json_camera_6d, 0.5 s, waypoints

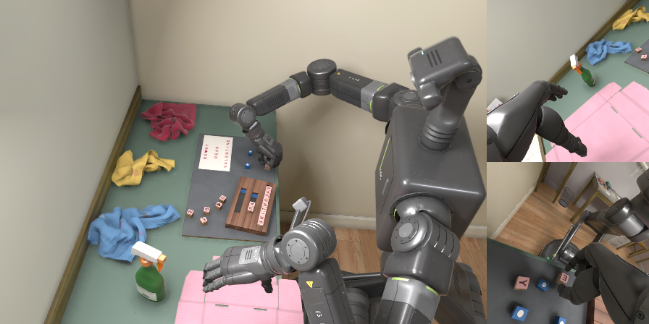R 88 5 1409, -7 71 70, 96 24 -14, 16, tips 15 25 124, 15 69 125, 6 43 74, -10 40 66, -21 39 60. L -7 239 812, -8 71 70, 97 21 -10, 96, tips 15 12 123, 21 -106 124, 4 -106 125, -13 -107 122, -28 -104 102. Base. Camera 1014, 8 -71 -70
{"right": {"position": [0.088, 0.005, 1.409], "rotation": [0.273, -0.663, 0.697, 0.959, 0.243, -0.144], "gripper": 0.016, "thumb": [0.015, 0.025, 0.124], "index": [0.015, 0.069, 0.125], "middle": [0.006, 0.043, 0.074], "ring": [-0.010, 0.040, 0.066], "little": [-0.021, 0.039, 0.060]}, "left": {"position": [-0.007, 0.239, 0.812], "rotation": [0.217, -0.673, 0.707, 0.973, 0.206, -0.103], "gripper": 0.096, "thumb": [0.015, 0.012, 0.123], "index": [0.021, -0.106, 0.124], "middle": [0.004, -0.106, 0.125], "ring": [-0.013, -0.107, 0.122], "little": [-0.028, -0.104, 0.102]}, "base": [0.000, 0.000, 0.000]}

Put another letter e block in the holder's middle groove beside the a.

{"right": {"position": [0.087, 0.007, 1.411], "rotation": [0.273, -0.663, 0.697, 0.959, 0.244, -0.143], "gripper": 0.009, "thumb": [0.015, 0.029, 0.124], "index": [0.015, 0.064, 0.125], "middle": [0.006, 0.043, 0.074], "ring": [-0.010, 0.040, 0.065], "little": [-0.022, 0.039, 0.059]}, "left": {"position": [-0.007, 0.239, 0.812], "rotation": [0.217, -0.673, 0.707, 0.973, 0.207, -0.102], "gripper": 0.096, "thumb": [0.015, 0.012, 0.123], "index": [0.021, -0.106, 0.124], "middle": [0.004, -0.106, 0.125], "ring": [-0.013, -0.107, 0.122], "little": [-0.028, -0.104, 0.102]}, "base": [0.000, 0.000, 0.000]}
